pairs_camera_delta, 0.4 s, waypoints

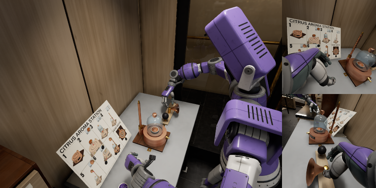R 215 77 1302, 22 93 31, -85 33 -40, 37, tips 15 21 124, 23 73 125, 6 73 125, -10 40 66. L -2 318 849, 40 23 89, 86 24 -44, 44, tips 15 -17 124, 24 -76 125, 6 -76 125, -10 -40 66. Base. Camera 1749, -5 -83 -55

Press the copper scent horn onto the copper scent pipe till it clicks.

R: position x=+2 y=+34 z=+23 rotation rx=+0.0 ry=+0.0 rz=+0.0 grip=+1 thumb thumb_x=+0 thumb_y=+0 thumb_z=+0 index index_x=+0 index_y=+0 index_z=+0 middle middle_x=+0 middle_y=-1 middle_z=-1 ring ring_x=+0 ring_y=+0 ring_z=+0 | L: position x=+0 y=+0 z=+0 grip=+1 thumb thumb_x=+0 thumb_y=+0 thumb_z=+0 index index_x=+0 index_y=+0 index_z=+0 middle middle_x=+0 middle_y=+1 middle_z=+0 ring ring_x=+0 ring_y=+0 ring_z=-1
